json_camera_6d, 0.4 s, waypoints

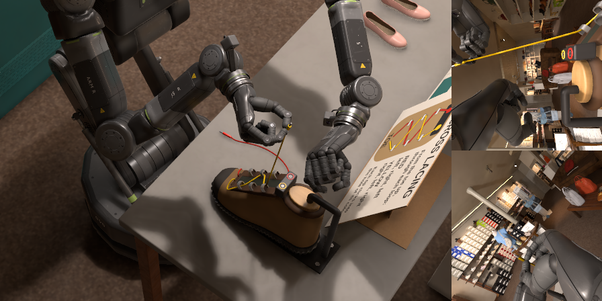R 123 -33 1436, 91 37 -21, -42 78 -47, 0, tips 18 37 106, 19 52 108, 6 45 63, -10 43 55, -22 42 50. L 213 88 1515, 15 98 -12, 89 -8 46, 5, tips 18 -32 106, 18 -62 108, 6 -43 74, -9 -40 66, -21 -39 60. Base. Camera 1591, 3 -55 -84
{"right": {"position": [0.123, -0.033, 1.436], "rotation": [0.010, -0.511, -0.859, -0.424, 0.776, -0.467], "gripper": 0.000, "thumb": [0.018, 0.037, 0.106], "index": [0.019, 0.052, 0.108], "middle": [0.006, 0.045, 0.063], "ring": [-0.010, 0.043, 0.055], "little": [-0.022, 0.042, 0.050]}, "left": {"position": [0.213, 0.088, 1.515], "rotation": [-0.439, 0.180, 0.880, 0.885, -0.080, 0.458], "gripper": 0.005, "thumb": [0.018, -0.032, 0.106], "index": [0.018, -0.062, 0.108], "middle": [0.006, -0.043, 0.074], "ring": [-0.009, -0.040, 0.066], "little": [-0.021, -0.039, 0.060]}, "base": [0.000, 0.000, 0.000]}

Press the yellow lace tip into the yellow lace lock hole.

{"right": {"position": [0.120, -0.031, 1.434], "rotation": [0.136, -0.584, -0.800, -0.346, 0.729, -0.591], "gripper": 0.000, "thumb": [0.019, 0.046, 0.101], "index": [0.021, 0.044, 0.103], "middle": [0.006, 0.045, 0.062], "ring": [-0.010, 0.043, 0.055], "little": [-0.022, 0.042, 0.050]}, "left": {"position": [0.213, 0.088, 1.515], "rotation": [-0.440, 0.180, 0.880, 0.885, -0.081, 0.459], "gripper": 0.006, "thumb": [0.018, -0.032, 0.106], "index": [0.018, -0.061, 0.107], "middle": [0.006, -0.043, 0.074], "ring": [-0.009, -0.040, 0.065], "little": [-0.021, -0.039, 0.060]}, "base": [0.000, 0.000, 0.000]}
